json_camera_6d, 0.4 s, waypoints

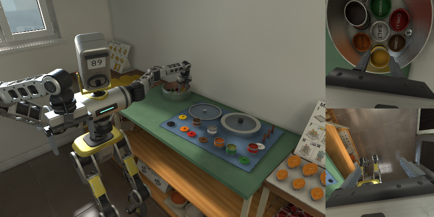R -284 108 723, 4 87 49, -75 35 -57, 110. L 160 -153 1787, -6 78 62, 87 -26 42, 52. Base. Camera 1641, -4 -87 -49
{"right": {"position": [-0.284, 0.108, 0.723], "rotation": [0.663, 0.347, -0.663, -0.748, 0.349, -0.565], "gripper": 0.110}, "left": {"position": [0.160, -0.153, 1.787], "rotation": [-0.491, -0.561, 0.666, 0.869, -0.265, 0.418], "gripper": 0.052}, "base": [0.000, 0.000, 0.000]}

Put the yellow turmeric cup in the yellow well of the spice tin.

{"right": {"position": [-0.284, 0.108, 0.723], "rotation": [0.663, 0.346, -0.664, -0.748, 0.349, -0.565], "gripper": 0.110}, "left": {"position": [0.160, -0.131, 1.800], "rotation": [-0.493, -0.558, 0.668, 0.869, -0.274, 0.412], "gripper": 0.044}, "base": [0.000, 0.000, 0.000]}
